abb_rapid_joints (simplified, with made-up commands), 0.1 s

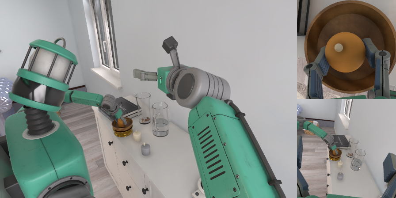R joints 159 74 65 124 -22 -32 156, 349 -200 1406, 35 93 -7, 93 -36 -4, 116. L joints 84 65 85 113 58 73 -106, 534 411 882, 41 15 -90, 35 -94 0, 51. Torso joints 302. Camera 4 -587 1555, 56 72 -42, 77 -63 -5
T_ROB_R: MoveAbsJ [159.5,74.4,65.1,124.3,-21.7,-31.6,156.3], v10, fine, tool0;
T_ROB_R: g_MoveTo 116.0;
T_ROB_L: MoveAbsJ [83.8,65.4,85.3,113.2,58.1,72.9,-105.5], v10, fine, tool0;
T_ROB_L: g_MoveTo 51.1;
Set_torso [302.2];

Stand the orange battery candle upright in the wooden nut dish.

T_ROB_R: MoveAbsJ [159.4,74.3,65.1,124.2,-21.6,-31.6,156.3], v10, fine, tool0;
T_ROB_L: MoveAbsJ [83.7,65.3,85.2,113.1,58.1,72.8,-105.5], v20, fine, tool0;
T_ROB_L: g_MoveTo 72.4;
